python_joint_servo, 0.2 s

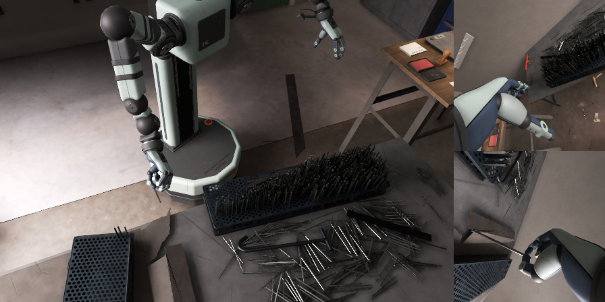R joints 155 40 -37 117 -15 37 -93, 447 -565 264, 22 -75 -63, 97 25 4, 0, tips 15 31 91, 16 44 92, 6 37 56, -8 35 49. L joints 152 41 48 113 60 -8 -23, 504 220 409, 0 0 -100, -100 0 0, 81, tips 13 10 103, 18 -89 104, 3 -89 105, -11 -90 102. Torso joints 622. Base. Camera 987 -880 1161, -42 49 -76, 73 68 4
right.servo_j([2.707, 0.704, -0.650, 2.034, -0.265, 0.653, -1.624])
right.gripper.move(0.000)
right.move_thumb(0.015, 0.031, 0.091)
right.move_index(0.016, 0.044, 0.092)
right.move_middle(0.006, 0.037, 0.056)
right.move_ring(-0.008, 0.035, 0.049)
left.servo_j([2.653, 0.712, 0.829, 1.973, 1.040, -0.135, -0.397])
left.gripper.move(0.081)
left.move_thumb(0.013, 0.010, 0.103)
left.move_index(0.018, -0.089, 0.104)
left.move_middle(0.003, -0.089, 0.105)
left.move_ring(-0.011, -0.090, 0.102)
torso.move(0.622)
base.move(0.000, 0.000, 0.000)

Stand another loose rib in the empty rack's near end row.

right.servo_j([2.659, 0.714, -0.823, 1.897, -0.482, 0.539, -1.666])
right.move_thumb(0.015, 0.035, 0.089)
right.move_index(0.016, 0.040, 0.090)
left.servo_j([2.654, 0.711, 0.829, 1.972, 1.041, -0.136, -0.396])
